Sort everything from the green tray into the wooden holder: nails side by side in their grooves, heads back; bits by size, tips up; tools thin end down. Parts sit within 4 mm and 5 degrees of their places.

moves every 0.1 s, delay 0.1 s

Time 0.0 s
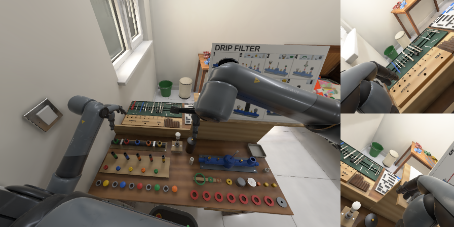C546 R527590317500600499523501597096t517487622i529606624m506607625r482607621e608553272 L427623350499600499477499403096t517513622i529394624m506393625r482393621e409615249 E513546

hold
B498500497
B492500488
B484500474
L501498498 B476501461
R502498495 B470501450
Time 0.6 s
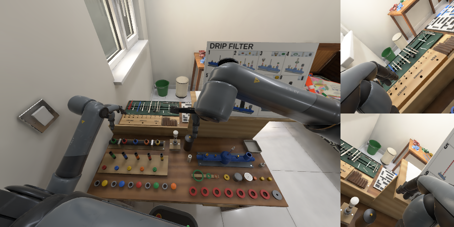C546 R528591317500600499523501597096t517487622i529606623m506607625r482607621e608553274 L427623349500600499477499403096t517513622i529394624m506393625r482393621e409615248 E513546

L502498497 B464502442
B459503435
L500500500 B455503429
B452503427
B451504425
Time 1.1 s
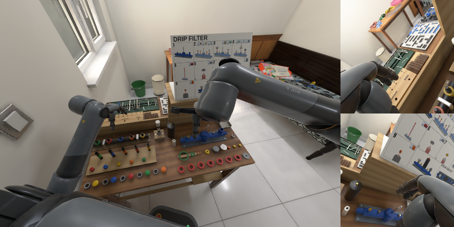C546 R528590317500600499523501597096t517487622i529606623m506607625r482607621e607553277 L427623350499600499477499403096t517513622i529394623m506393625r482393621e409615249 E513546

B452504424
B454504427
B456503434
B460503441
B466502449
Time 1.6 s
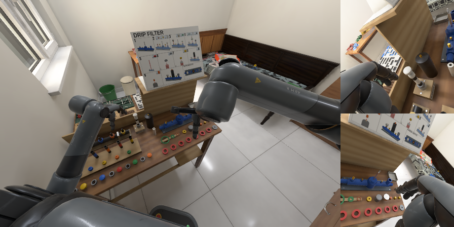C546 R528590317500600499523501597096t517487622i529606623m506607625r482607621e607553277 L427623350499600499477499403096t517513622i529394623m506393625r482393621e409615250 E513546

B472502457
L499501501 B479501469
R499501503 B487501480
B495501491
L498502502 B499501490
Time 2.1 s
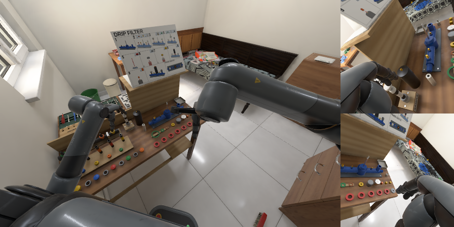C546 R527590317500600499523501597096t517487622i529606623m506607625r482607621e608553273 L427623350499600500477500403096t517513622i529394623m506393625r482393621e409616250 E513546

B500501479
L501500500 B500501462
L503498499 B500501448
R503500498 B500501438
L502500500 B500501432
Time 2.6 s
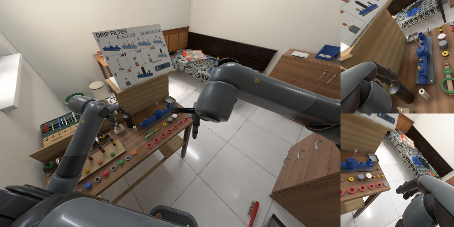C546 R528590317500600499523501597096t517487622i529606623m506607625r482607621e609553272 L427623350500600500477499403096t517513622i529394623m506393625r482393621e410615249 E513546

R501500500 B501501429
L500500500 B501501429
B500501431
B500501437
B501501448
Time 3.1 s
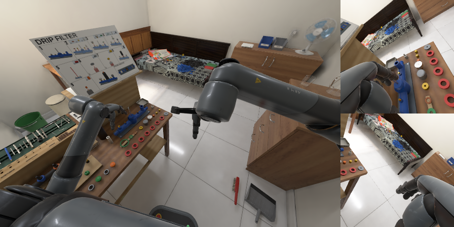C546 R528590317500600499523501597096t517487622i529606623m506607625r482607621e607553274 L428623350499600499477499403096t517513622i529394623m506393625r482393621e408615247 E513546

B501501461
R498500501 L498501500 B500501475
R497500501 L497501500 B500501489
L497500499
hold
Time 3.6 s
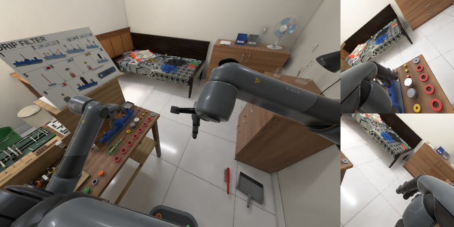C546 R527590317500600499523501597096t517487622i529606623m506607625r482607621e608553272 L427623350499600499477499403096t517513622i529394623m506393625r482393621e409615249 E513546

hold
hold
hold
hold
hold
B500500504
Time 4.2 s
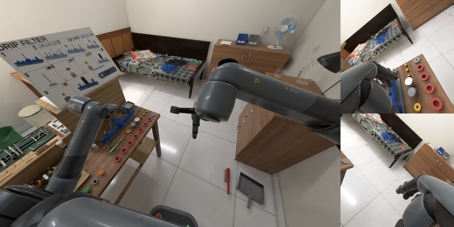C546 R528590317500600499523501597096t517487622i529606623m506607625r482607621e608553272 L427623350499600499477499403096t517513622i529394623m506393625r482393621e409615249 E513546

B500500515
B500500529
L498500500 B500500533
B500500522
L500500500 B501500506
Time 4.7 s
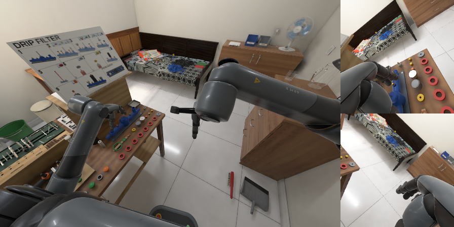C546 R527590317500600499523501597096t517487622i529606623m506607625r482607621e608553272 L427623350499600499477499403096t517513622i529394623m506393625r482393621e409615249 E513546

B506500496
B513500494
B519500491
B525500488
B532499486
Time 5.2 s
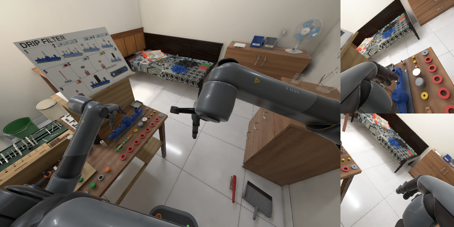C546 R527590317500600499523501597096t517487622i529606623m506607625r482607621e608553273 L427623350499600500477500403096t517513622i529394623m506393625r482393621e409616250 E513546

B538499484
B543498483
B548498483
B553498483
B557498485
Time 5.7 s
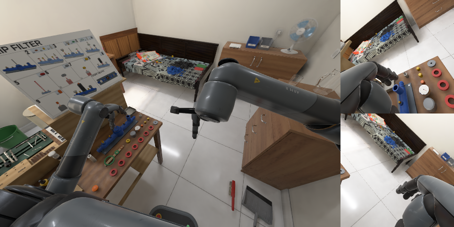C546 R528590317500600499523501597096t517487622i529606623m506607625r482607621e608553273 L427623350499600500477500403096t517513622i529394623m506393625r482393621e409615250 E513546

B561498485
B564498485
B567497485
B569497485
B571498487
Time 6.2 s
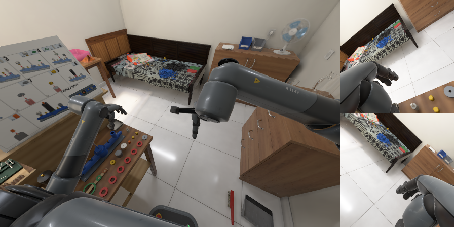C546 R528590317500600499523501597096t517487622i529606623m506607625r482607621e610553275 L427623350499600500477499403096t517513622i529394623m506393625r482393621e411615254 E513546

B572498489
B572498488
B572498487
B572498488
B571498487
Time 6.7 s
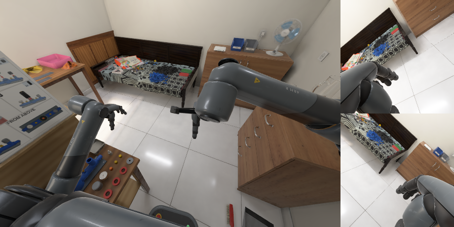C546 R528590317500600499523501597096t517487622i529606623m506607625r482607621e608553272 L427623350499600499477499403096t517513622i529394623m506393625r482393621e409615249 E513546

B568498488
B566498490
B563499490
B560499491
B556499490
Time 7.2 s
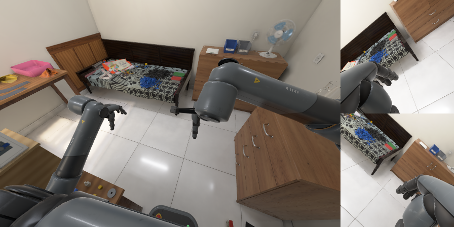C546 R528590317500600499523501597096t517487622i529606623m506607625r482607621e609553275 L427623350499600499477499403096t517513622i529394623m506393625r482393621e410615252 E513546

B551499490
B546499492
B542499493
B536499495
B530499497
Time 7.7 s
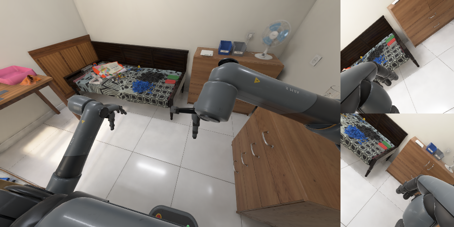C546 R528590317500600499523501597096t517487622i529606623m506607625r482607621e608553272 L427623350499600499477499403096t517513622i529394623m506393625r482393621e409615249 E513546

B524500499
B518500500
B512500500
hold
B502500500
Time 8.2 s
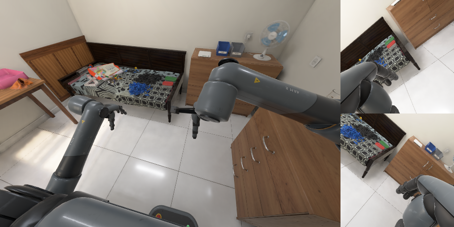C546 R528591317500600499523501597096t517487622i529606623m506607625r482607621e608553272 L427623350499600499477499403096t517513622i529394623m506393625r482393621e409615249 E513546

B503500501
B507500504
B511500508
B515500513
B518500517
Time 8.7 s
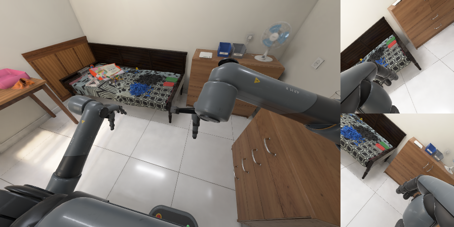C546 R528590317500600499523501597096t517487622i529606623m506607625r482607621e608553273 L427623350499600500477500403096t517513622i529394623m506393625r482393621e409615250 E513546

B521500520
L499500499 B524500523
B528501527
B531501531
R499501502 B534501532
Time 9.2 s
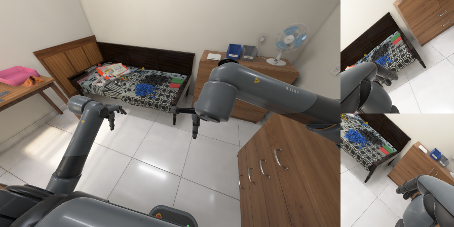C546 R528590317500600499523501597096t517487622i529606623m506607625r482607621e608553273 L427623350499600500477500403096t517513622i529394623m506393625r482393621e409615250 E513546

B537501533
B539502537
B542502539
L499500500 B545502540
B548502541
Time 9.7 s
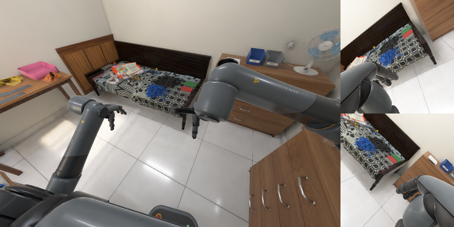C546 R527590317500600499523501597096t517487622i529606623m506607625r482607621e608553273 L427623350499600500477499403096t517513622i529394623m506393625r482393621e409615249 E513546

B551503545
B554503546
B556503546
B558503547
B560504550
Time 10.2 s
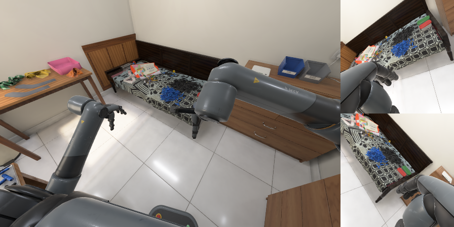C546 R527590317500600499523501597096t517487622i529606623m506607625r482607621e607553277 L427623350499600500477499403096t517513622i529394623m506393625r482393621e409615250 E513546

B562504551
B564504551
B565504551
B567504554
B569504555
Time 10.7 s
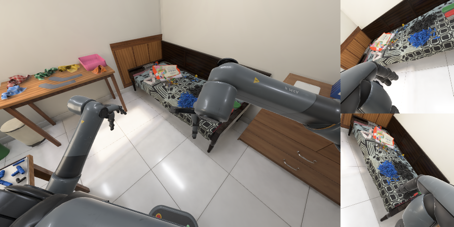C546 R527590317500600499523501597096t517487622i529606623m506607625r482607621e608553272 L427623350499600499477499403096t517513622i529394623m506393625r482393621e409615249 E513546

B570504556
R499500501 B571505558
B572505559
B573505559
B574505558
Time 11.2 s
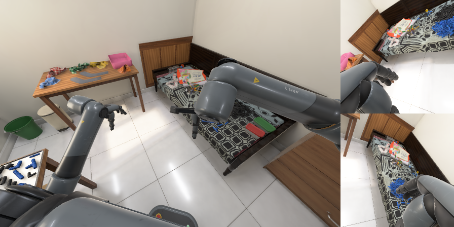C546 R527590317500600499523501597096t517487622i529606623m506607625r482607621e608553273 L427623350499600500477499403096t517513622i529394623m506393625r482393621e409615249 E513546

L499500500 B575505559
B575505559
B575505560
B575505561
B576505561
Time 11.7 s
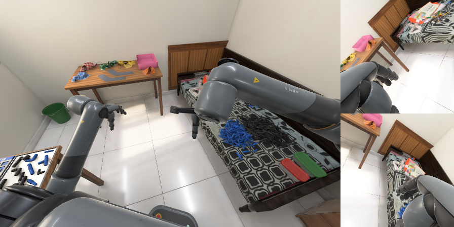C546 R527590317500600499523501597096t517487622i529606623m506607625r482607621e607553279 L426623350499600499477499403096t517513622i529394623m506393625r482393621e409615251 E513546

B575505560
L499501500 B575505559
B575505558
B574504557
B573504556
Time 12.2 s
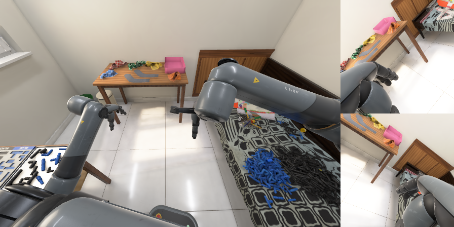C546 R527590317500600499523501597096t517487622i529606623m506607625r482607621e607553279 L426623350499600499477499403096t517513622i529394623m506393625r482393621e409615251 E513546

B572504557
B571504557
B570504555
B569504553
B567503552
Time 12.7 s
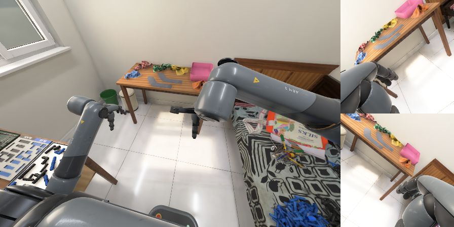C546 R527590317500600499523501597096t517487622i529606623m506607625r482607621e608553272 L426623350499600499477499403096t517513622i529394623m506393625r482393621e409615249 E513546

B565503550
B564503550
B563503550
B560503547
B558502545
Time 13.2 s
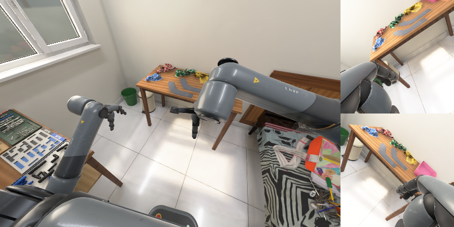C546 R527590317500600499523501597096t517487622i529606623m506607625r482607621e607553278 L426623350499600499477499403096t517513622i529394623m506393625r482393621e409615250 E513546

L500499499 B556502543
B553502542
B551502542
B549502538
B546501536
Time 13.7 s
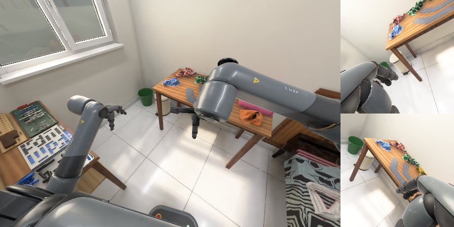C546 R527590317500600499523501597096t517487622i529606623m506607625r482607621e607553277 L427623350499600499477499403096t517513622i529394623m506393625r482393621e409615250 E513546

B543501534
B541501532
B538501531
B535501528
B531501525
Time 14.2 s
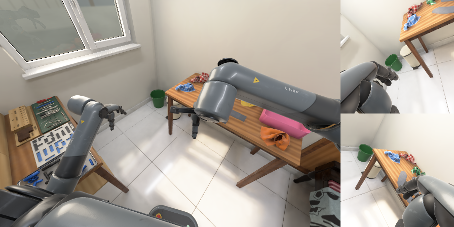C546 R527590317500600499523501597096t517487622i529606623m506607625r482607621e608553272 L427623350499600499477499403096t517513622i529394623m506393625r482393621e409615249 E513546

B528501522
B526501520
B523500517
R501500499 L501500500 B519500513
B515500512
